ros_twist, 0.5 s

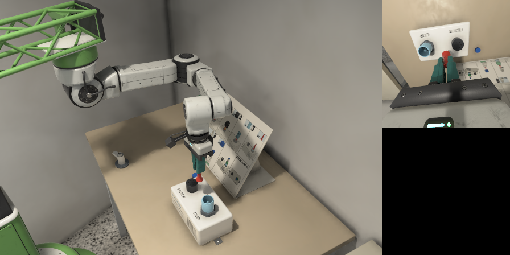R 488 -375 978, 0 1 -100, 22 98 1, 11. Base. Camera -74 -1001 1758, 53 61 -59, 73 -68 -5

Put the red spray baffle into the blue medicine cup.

twist: {linear: {x: -0.052, y: -0.121, z: -0.036}, angular: {x: -0.01, y: -0.01, z: -0.09}}
gripper: {position: 0.000}
cmd_vel: {linear: {x: 0.000, y: 0.000}, angular: {z: 0.000}}
